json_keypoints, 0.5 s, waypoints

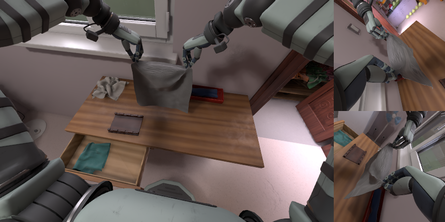R 547 4 1119, -2 -1 -100, 35 94 -1, 0, tips 13 39 103, 21 46 106, 4 47 106, -11 40 102. L 548 216 1121, 0 0 -100, -34 94 0, 0, tips 13 -34 106, 18 -45 106, 5 -46 107, -11 -38 102. Base. Head 10 55. Camera 126 17 1413, 56 10 -82, 17 -98 0
{"right": {"points": [549.4, 5.0, 1239.2, 543.9, -5.4, 1119.4, 550.8, 13.4, 1119.1], "thumb": [12.9, 39.0, 102.6], "index": [21.0, 46.4, 105.6], "middle": [3.6, 47.0, 106.4], "ring": [-10.5, 39.9, 102.0]}, "left": {"points": [547.8, 215.4, 1241.1, 544.8, 225.3, 1121.1, 551.6, 206.5, 1121.1], "thumb": [13.2, -33.9, 105.7], "index": [18.2, -45.1, 106.4], "middle": [5.1, -45.7, 106.8], "ring": [-10.5, -38.2, 102.1]}, "base": [0.0, 0.0, 0.000], "head": [0.176, 0.961]}

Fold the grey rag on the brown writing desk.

{"right": {"points": [549.8, 1.6, 1239.3, 544.2, -8.6, 1119.5, 551.2, 10.1, 1119.2], "thumb": [16.0, 60.7, 90.7], "index": [16.1, 29.5, 97.5], "middle": [3.9, 37.9, 101.4], "ring": [-10.5, 39.8, 102.0]}, "left": {"points": [547.9, 212.2, 1241.6, 544.9, 222.5, 1121.7, 551.7, 203.7, 1121.6], "thumb": [16.8, -66.2, 89.7], "index": [15.6, -25.3, 97.6], "middle": [4.3, -33.7, 100.4], "ring": [-10.5, -38.1, 102.1]}, "base": [0.0, -0.4, 0.000]}
